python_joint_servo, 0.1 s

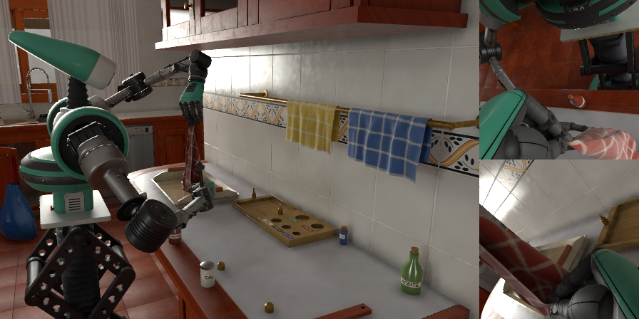R joints 26 57 -53 118 123 -19 12, 376 4 155, -30 94 -19, 96 29 -5, 0, tips 12 46 124, 21 50 125, 1 51 126, -13 47 122, -27 49 110. L joints 118 26 -86 84 134 -101 -75, 394 40 392, 21 15 -97, 76 60 25, 0, tips 14 -49 122, 22 -52 126, 5 -51 127, -12 -47 122, -28 -49 109. Torso joints 334. Base. Camera -86 -1313 591, 43 87 -23, 90 -45 -1
right.servo_j([0.462, 0.986, -0.921, 2.059, 2.150, -0.333, 0.206])
right.gripper.move(0.000)
right.move_thumb(0.012, 0.046, 0.124)
right.move_index(0.021, 0.050, 0.125)
right.move_middle(0.001, 0.051, 0.126)
right.move_ring(-0.013, 0.047, 0.122)
right.move_little(-0.027, 0.049, 0.110)
left.servo_j([2.053, 0.457, -1.507, 1.472, 2.336, -1.760, -1.305])
left.gripper.move(0.000)
left.move_thumb(0.014, -0.049, 0.122)
left.move_index(0.022, -0.052, 0.126)
left.move_middle(0.005, -0.051, 0.127)
left.move_ring(-0.012, -0.047, 0.122)
left.move_little(-0.028, -0.049, 0.109)
torso.move(0.334)
base.move(0.000, 0.000, 0.000)

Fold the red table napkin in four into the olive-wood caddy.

right.servo_j([0.572, 1.137, -1.009, 2.147, 2.025, -0.242, 0.373])
right.move_thumb(0.020, 0.084, 0.102)
right.move_index(0.018, 0.028, 0.114)
right.move_middle(0.005, 0.040, 0.120)
right.move_ring(-0.013, 0.048, 0.122)
right.move_little(-0.028, 0.050, 0.110)
left.servo_j([2.039, 0.471, -1.492, 1.490, 2.319, -1.749, -1.359])
left.gripper.move(0.001)
left.move_thumb(0.020, -0.080, 0.102)
left.move_index(0.019, -0.027, 0.114)
left.move_middle(0.005, -0.038, 0.119)
left.move_ring(-0.012, -0.048, 0.122)
left.move_little(-0.028, -0.050, 0.109)
